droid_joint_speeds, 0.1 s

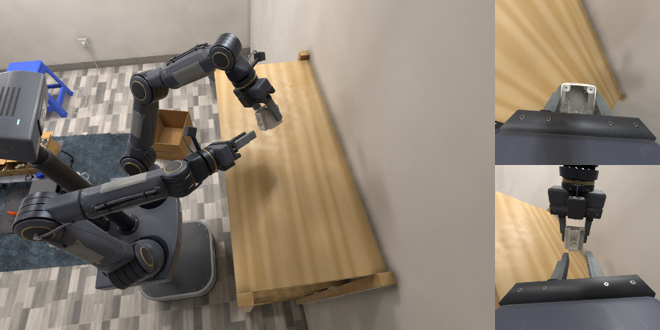R joints 67 -34 78 97 78 30 68, 475 38 1443, 81 57 -16, 49 -50 71, 33. L joints -16 24 20 42 -23 87 67, 555 112 1428, 51 -31 -80, 54 -61 58, 51. Torso joints 584. Camera 421 -388 2034, 6 49 -87, 99 -13 0

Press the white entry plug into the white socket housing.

[-0.38, 0.15, -0.55, 0.15, -0.16, 0.19, -0.10, 0.70, 0.03, -0.02, 0.16, 0.12, -0.24, 0.11, -0.23, 0.62, -0.004]
